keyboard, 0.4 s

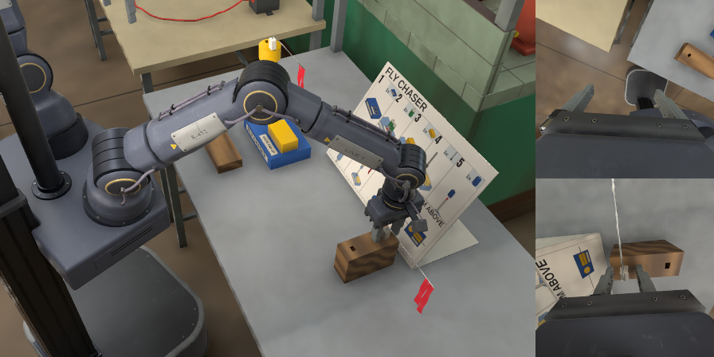R 267 1002 769, -2 100 6, -91 0 -41, 40. L -394 816 1376, 0 100 0, 69 0 -72, 110. Base. Camera 1109, 1 73 68, 100 -1 0

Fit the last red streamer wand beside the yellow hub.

R> x40
